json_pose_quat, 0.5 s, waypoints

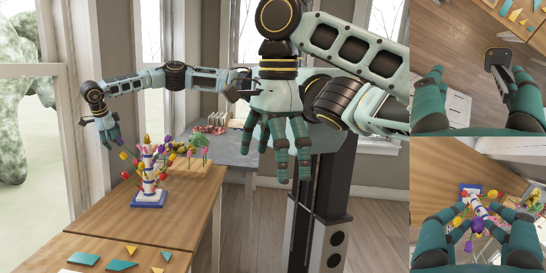R 561 -374 299, -27 -34 -90, -10 -92 37, 40, tips 19 -28 131, 19 28 131, -19 18 131, -19 -19 132. L 297 332 447, 0 0 -100, 0 -100 0, 112, tips 19 66 131, 19 -66 131, -19 -66 131, -19 66 131. Base. Camera 537 721 604, -29 -92 -26, -96 30 1
{"right": {"position": [0.561, -0.374, 0.299], "rotation": [0.183, 0.972, -0.074, -0.125], "gripper": 0.040, "thumb": [0.019, -0.028, 0.131], "index": [0.019, 0.028, 0.131], "middle": [-0.019, 0.018, 0.131], "ring": [-0.019, -0.019, 0.132]}, "left": {"position": [0.297, 0.332, 0.447], "rotation": [0.000, -1.000, 0.000, 0.001], "gripper": 0.112, "thumb": [0.019, 0.066, 0.131], "index": [0.019, -0.066, 0.131], "middle": [-0.019, -0.066, 0.131], "ring": [-0.019, 0.066, 0.131]}, "base": [0.000, 0.000, 0.000]}

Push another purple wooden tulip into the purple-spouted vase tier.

{"right": {"position": [0.551, -0.380, 0.282], "rotation": [0.184, 0.972, -0.078, -0.125], "gripper": 0.041, "thumb": [0.018, -0.028, 0.131], "index": [0.019, 0.029, 0.131], "middle": [-0.019, 0.004, 0.126], "ring": [-0.019, -0.005, 0.128]}, "left": {"rotation": [0.001, -1.000, 0.000, 0.000]}}
